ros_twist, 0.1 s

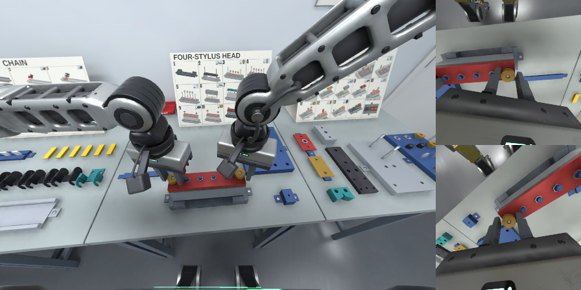R 315 -58 985, 0 0 -100, 31 95 0, 33. L 302 114 985, 0 0 -100, 23 97 0, 33. Base. Head 0 48. Camera 119 0 1310, 67 0 -74, 0 -100 0

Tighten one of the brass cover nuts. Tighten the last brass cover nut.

right_twist: {linear: {x: 0.003, y: -0.001, z: 0.001}, angular: {x: -0.01, y: 0.00, z: 1.79}}
right_gripper: {position: 0.033}
left_twist: {linear: {x: 0.000, y: 0.000, z: 0.000}, angular: {x: 0.00, y: -0.01, z: 1.97}}
left_gripper: {position: 0.033}
cmd_vel: {linear: {x: 0.000, y: 0.000}, angular: {z: 0.00}}
head: {pan: 0.00, tilt: 0.00}
